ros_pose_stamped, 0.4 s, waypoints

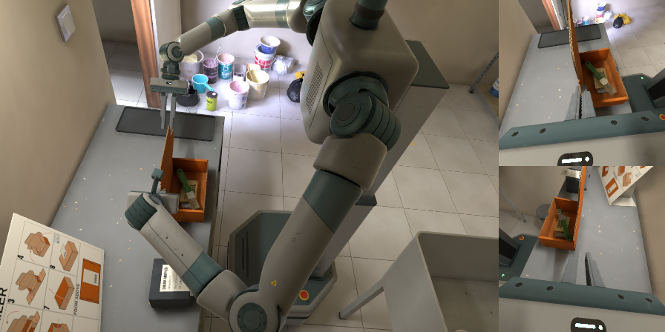R 553 -160 153, 2 67 -74, 100 0 3, 17. L 529 132 149, 2 -71 -71, -100 0 -3, 2. Base. Camera 363 722 1012, -10 -64 -76, -99 1 12
right_pose: {position: {x: 0.5534, y: -0.1604, z: 0.1533}, orientation: {x: -0.655, y: -0.666, z: -0.262, w: 0.243}}
right_gripper: {position: 0.0168}
left_pose: {position: {x: 0.5286, y: 0.1320, z: 0.1487}, orientation: {x: 0.649, y: -0.658, z: 0.281, w: 0.259}}
left_gripper: {position: 0.0022}
base: {forward: 0.0000, left: 0.0000, turn_left: 0.000}

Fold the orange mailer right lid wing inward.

right_pose: {position: {x: 0.5442, y: -0.1273, z: 0.1511}, orientation: {x: -0.656, y: -0.666, z: -0.261, w: 0.240}}
left_pose: {position: {x: 0.5288, y: 0.1331, z: 0.1458}, orientation: {x: 0.649, y: -0.659, z: 0.282, w: 0.256}}
left_gripper: {position: 0.0000}
base: {forward: 0.0000, left: -0.0001, turn_left: 0.000}
